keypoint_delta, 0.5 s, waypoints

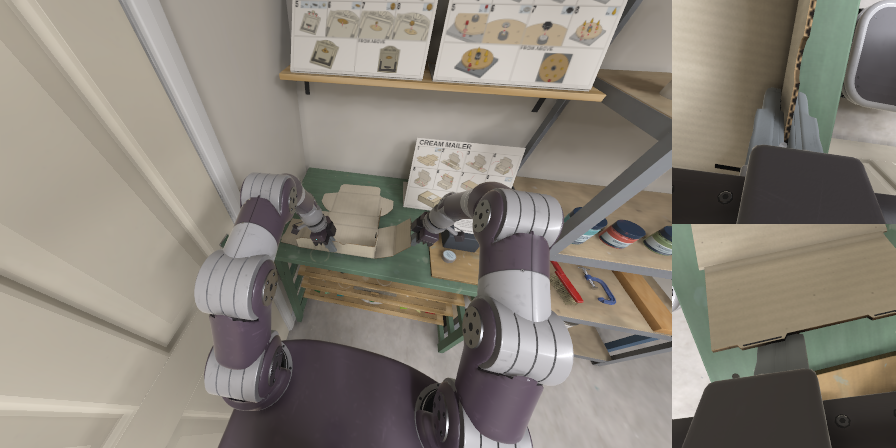R 270 636 478, -21 96 19, 23 -14 96, 0. L -11 685 489, 38 92 -7, -22 2 -98, 7. Base. Camera 733, 0 75 66, 100 0 0

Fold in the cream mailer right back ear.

R417474515500501500500501501 L517513496480507513477507500 B500500500
